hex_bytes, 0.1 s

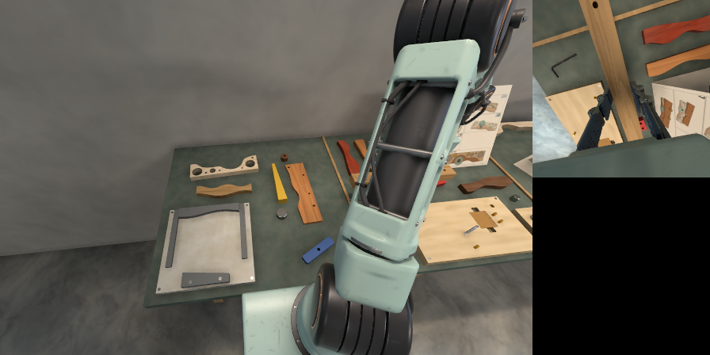R 445 551 458, 0 100 2, -11 -2 99, 40. Base. Camera 680, 0 78 62, 100 0 0

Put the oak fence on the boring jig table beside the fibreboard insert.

6F07687FA80B7FE80BD19800800800
